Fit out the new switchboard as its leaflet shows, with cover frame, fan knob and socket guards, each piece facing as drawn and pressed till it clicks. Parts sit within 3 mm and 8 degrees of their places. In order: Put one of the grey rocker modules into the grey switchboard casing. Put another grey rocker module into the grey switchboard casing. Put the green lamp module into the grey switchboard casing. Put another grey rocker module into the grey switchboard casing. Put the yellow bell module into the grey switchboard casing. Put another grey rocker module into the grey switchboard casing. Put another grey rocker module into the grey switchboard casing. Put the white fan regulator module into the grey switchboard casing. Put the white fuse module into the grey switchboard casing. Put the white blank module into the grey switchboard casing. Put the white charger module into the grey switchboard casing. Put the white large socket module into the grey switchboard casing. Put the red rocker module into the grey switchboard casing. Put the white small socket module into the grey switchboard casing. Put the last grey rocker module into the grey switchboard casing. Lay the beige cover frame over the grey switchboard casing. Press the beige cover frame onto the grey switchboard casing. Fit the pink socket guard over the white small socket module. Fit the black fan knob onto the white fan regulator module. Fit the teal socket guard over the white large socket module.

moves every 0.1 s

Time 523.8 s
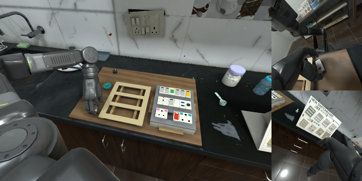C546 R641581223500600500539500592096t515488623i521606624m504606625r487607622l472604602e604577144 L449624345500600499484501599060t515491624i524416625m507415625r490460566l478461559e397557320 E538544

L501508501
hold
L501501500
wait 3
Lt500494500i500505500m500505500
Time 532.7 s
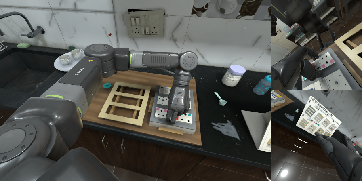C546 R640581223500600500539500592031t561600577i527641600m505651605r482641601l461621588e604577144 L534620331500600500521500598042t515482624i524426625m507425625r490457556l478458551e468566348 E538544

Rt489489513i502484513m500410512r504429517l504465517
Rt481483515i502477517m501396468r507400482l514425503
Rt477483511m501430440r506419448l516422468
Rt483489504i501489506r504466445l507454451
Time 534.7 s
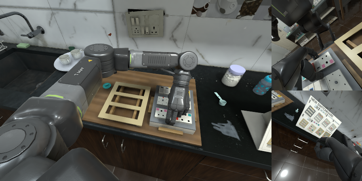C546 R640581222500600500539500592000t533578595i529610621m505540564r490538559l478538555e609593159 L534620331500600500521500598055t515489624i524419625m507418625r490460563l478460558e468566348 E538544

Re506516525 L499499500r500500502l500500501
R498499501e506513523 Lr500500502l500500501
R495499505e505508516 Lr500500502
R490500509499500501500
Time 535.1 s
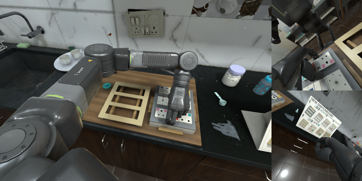C546 R640581223500600500539500592000t533578595i529610621m505540564r490538559l478538555e611598168 L534620331500600500521500598055t515488624i524419625m507418625r490460565l478461559e468565348 E538544

R480502517498500502500
R470504527497500503500 L499498500
R461506537496500504500 L499493500
R455508543496500505500 L498487501499499500500
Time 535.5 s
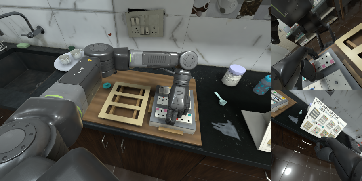C546 R629583233496600496539506592000t533578595i529610621m505540564r490538559l478538555e613596169 L534619331500600500521500598055t515488624i524419625m507418625r490460566l479461560e468565348 E538544

R454509547496500505500e517482514 L494478502499494500500
R458509548496501505500e520481525 L489472503498488500500
R460508549496501505500e521487540 L482475505496480500500
R460508550497500505500e517498556 L476485506495472499500
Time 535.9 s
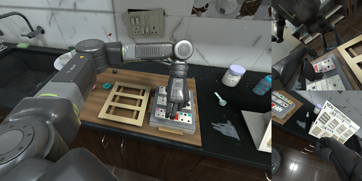C546 R611588251489599488539515591000t533578595i529610621m505540564r490538559l478538555e621589179 L530610332500600497505503600055t515488624i524419625m507418625r490460566l479461560e460562349 E538544

R455508550497500505500e511507569 L469494508493464500500
R448508548496500505500e505506572 L464497510492459501500
R443509544496500505500e501498568 L460498511490455502500
R441509539496500505500e498493561 L459499510490454503500
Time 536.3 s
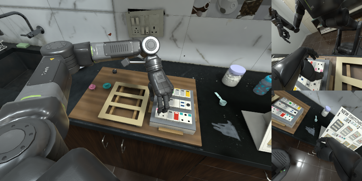C546 R591592270483597482538523590000t533578595i529610621m505540564r490538559l478538555e623590207 L517608335504599487452513587055t515488624i524419625m507418625r490460566l479461560e433562344 E538544

R443509538496501505500e493493561 L459500509490453505500
R447509541496501505500e485495563 L460499509489454506500
R450510544496500505500e478500561 L461499509489454507500
R451510546496500505500e476495557 L462499510489454509500
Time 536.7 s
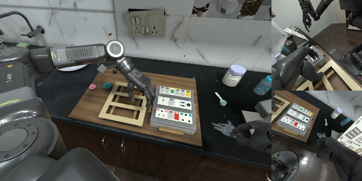C546 R568596287476594476536532588000t533578595i529610621m505540564r490538559l478538555e618588233 L501608338508597476408517536055t515488624i524419625m507418625r490460566l479461560e407559329 E538544

R451510546496500505500e481480549 L462500509488455510500
R452510545496501505500e485467544 L462499509487456511500
R452510545496501506500e484460542 L461499509487456513500
R452510546496501506500e478461542 L461499510487456515500
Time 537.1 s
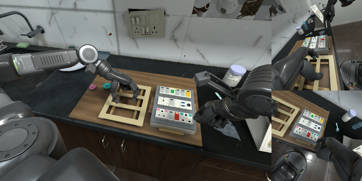C546 R547600305470590469534541585000t533578595i529610621m505540564r490538559l478538555e610576252 L485608342512593465404502472055t515488624i524419625m507418625r490460566l479461560e392555312 E538544

R453509546496500506500e467474542 L462499510486457516500
R452509547496500506500e457490541 L462499510486458517500
R452510545496500506500e454489538 L462499510485458518500
R455510543496501505500e455477533 L463499510485459519500
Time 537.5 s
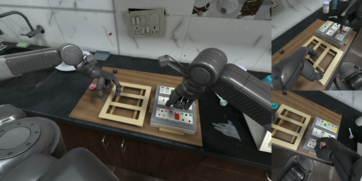C546 R526604323464585462531549581000t533578595i529610621m505540564r490538559l478538555e594568268 L469608345516588455439473425055t515488624i524419625m507418625r490460566l479461560e386551300 E538544

R463509536498501504500e461470526 L466499508486463519500
R472508528499501504500e467476519 L471499507488469517500
R483507518e477486512 L479499505490477514500
R492504510500500502500e487494506 L487499503493485509500
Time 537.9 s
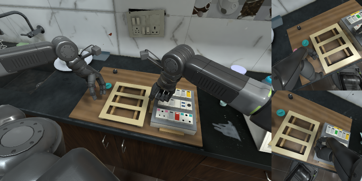C546 R514608335461582459530553579000t533578595i529610621m505540564r490538559l478538555e581559276 L457608348519583447485449415055t515488624i524419625m507418625r490460566l479461560e386549299 E538544

R498502503 L494499501496492505500
hold
L501499499500500501500
L501499499
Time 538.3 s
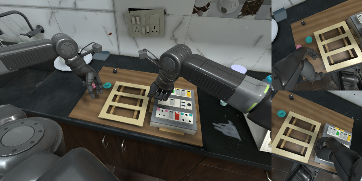C546 R513609336460582459529554579000t533578595i529610621m505540564r490538559l478538555e579558276 L455608348519582446494446416055t515488624i524419625m507418625r490460566l479461560e386549300 E538544

hold
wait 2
L502499499
R502499498 L503499498
hold
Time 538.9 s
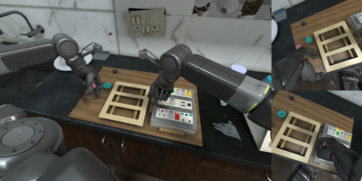C546 R513609335460582459529553579000t533578595i529610621m505540564r490538559l478538555e580558276 L455608348519582446493446416055t515488624i524419625m507418625r490460566l479461560e386549300 E538544

hold
hold
Li500499500
Lt513495501i500491500m500496501r500500501
Lt541472495i501475496m499484501r500501513l500500502
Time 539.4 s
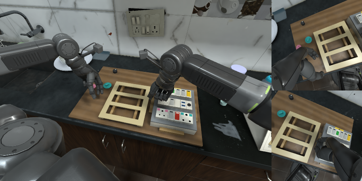C546 R513609335460582459529554579000t533578595i529610621m505540564r490538559l478538555e580558276 L455608348519582446493446416057t522486625i524413625m507416626r490460567l479461560e386549300 E538544

Lt554449479i502454484m499460498r497478546l498495526
Lt540432462i502454478m498444486r493427549l488462544
Lt499431454i502466478m498452480r493397515l484424527
Lt485455468m499474484r495418485l484423499
